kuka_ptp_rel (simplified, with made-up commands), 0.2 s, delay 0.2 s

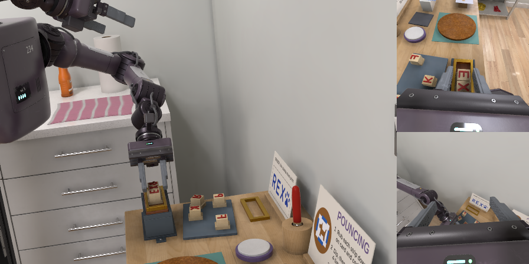R joints 112 62 -56 136 -65 11 -57, 400 -45 514, 56 67 -49, 81 -56 16, 110. L joints 50 52 -74 118 -35 -11 -118, 434 -10 112, 25 -73 -64, -95 -32 0, 40. Torso joints 740. Base. Camera 875 -1250 658, -24 92 -31, 97 22 -10

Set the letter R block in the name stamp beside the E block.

R: PTP_REL {A1 -0.04, A2 0.16, A3 0.06, A4 0.06, A5 0.05, A6 0.08, A7 -0.03}
L: PTP_REL {A1 3.43, A2 -0.81, A3 -1.24, A4 -10.86, A5 -5.44, A6 13.08, A7 -10.79}
